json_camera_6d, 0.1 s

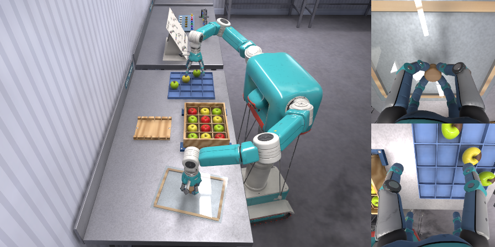R 59 -335 1703, 0 75 66, 71 -46 53, 126, tips 0 -73 123, 73 0 123, 0 73 123, -73 0 123. L 24 293 1217, 0 74 68, -85 35 -38, 24, tips 0 17 123, 18 0 123, 0 -20 123, -20 0 123. Base. Camera 1067, 0 -74 -67
{"right": {"position": [0.059, -0.335, 1.703], "rotation": [-0.701, -0.471, 0.535, 0.713, -0.462, 0.528], "gripper": 0.126, "thumb": [0.000, -0.073, 0.123], "index": [0.073, 0.000, 0.123], "middle": [0.000, 0.073, 0.123], "ring": [-0.073, 0.000, 0.123]}, "left": {"position": [0.024, 0.293, 1.217], "rotation": [0.522, 0.575, -0.630, -0.853, 0.355, -0.383], "gripper": 0.024, "thumb": [0.000, 0.017, 0.123], "index": [0.018, 0.000, 0.123], "middle": [0.000, -0.020, 0.123], "ring": [-0.020, 0.000, 0.123]}, "base": [0.000, 0.000, 0.000]}

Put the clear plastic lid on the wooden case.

{"right": {"position": [0.059, -0.335, 1.703], "rotation": [-0.701, -0.471, 0.535, 0.713, -0.461, 0.528], "gripper": 0.126, "thumb": [0.000, -0.073, 0.123], "index": [0.072, 0.000, 0.123], "middle": [0.000, 0.072, 0.123], "ring": [-0.073, 0.000, 0.124]}, "left": {"position": [0.023, 0.270, 1.196], "rotation": [0.522, 0.576, -0.629, -0.853, 0.354, -0.384], "gripper": 0.009, "thumb": [0.000, -0.001, 0.112], "index": [-0.008, 0.000, 0.106], "middle": [0.000, 0.009, 0.106], "ring": [0.009, 0.000, 0.105]}, "base": [0.000, 0.000, 0.000]}
